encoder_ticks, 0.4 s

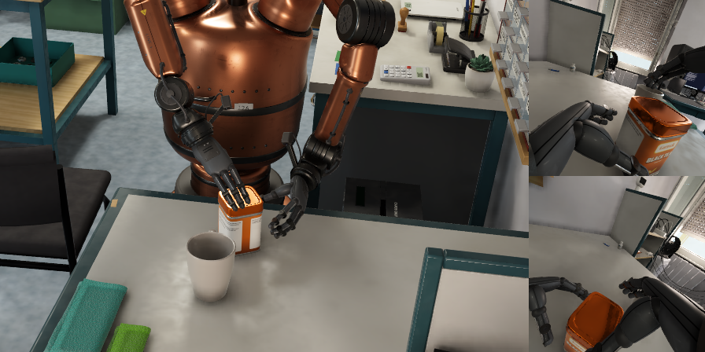R joints -6 72 4 82 -95 -12 79, 553 92 142, -19 37 -91, 87 49 1, 81, tips 13 -16 100, 17 95 101, 3 96 102, -11 96 98. L joints 25 81 -6 99 -41 -70 59, 519 149 65, 45 -80 -40, -87 -49 -1, 81, tips 13 10 103, 18 -89 104, 3 -89 105, -11 -90 102. Torso joints 248. Camera 1882 276 985, -85 -8 -52, -13 99 5
1977,2867,2092,2985,968,1914,2952,81,13,-16,100,17,95,101,3,96,102,-11,96,98,2333,2971,1977,3174,1577,1256,2723,81,13,10,103,18,-89,104,3,-89,105,-11,-90,102,248

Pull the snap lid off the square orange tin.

1923,2901,2052,2987,1271,1936,2663,81,13,-12,103,17,90,104,3,92,105,-11,92,101,2304,3021,2003,3117,1620,1281,2708,81,13,8,104,18,-86,105,3,-87,105,-11,-88,102,248
